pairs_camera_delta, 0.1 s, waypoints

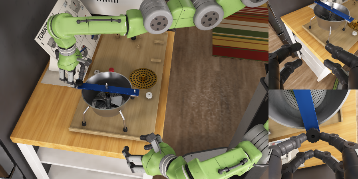R -230 -37 1122, 0 66 76, -38 70 -61, 21, tips 18 -19 146, 18 19 146, -18 6 142, -18 -5 142. L 10 178 878, -51 -11 85, 78 -47 41, 44, tips 18 30 146, 18 -30 146, -18 -30 146, -18 30 146. Base. Camera 1003, 0 -65 -76

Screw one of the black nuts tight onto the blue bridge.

R: position x=+11 y=-6 z=+6 rotation rx=+0.0 ry=+25.4 rz=+29.4 grip=-14 thumb thumb_x=+0 thumb_y=+17 thumb_z=-8 index index_x=+0 index_y=-25 index_z=-11 middle middle_x=+0 middle_y=-12 middle_z=-6 ring ring_x=+0 ring_y=+12 ring_z=-6 | L: position x=+0 y=+1 z=+0 rotation rx=+0.1 ry=+0.2 rz=-0.1 grip=+1 thumb thumb_x=+0 thumb_y=+1 thumb_z=+0 index index_x=+0 index_y=+0 index_z=+1 middle middle_x=+0 middle_y=+0 middle_z=+1 ring ring_x=+0 ring_y=+0 ring_z=+1 | base forward=+1 left=+0 turn_left=+0.0
